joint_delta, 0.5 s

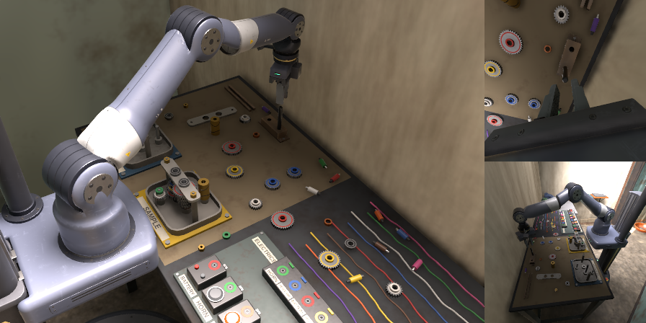R joints -16 65 36 0 79 71, 679 179 142, 0 1 -100, 82 57 0, 24. Torso joints 585. Base. Camera -48 -752 939, 40 63 -67, 85 -53 1

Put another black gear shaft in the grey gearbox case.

R500504504499489500500 B500500500
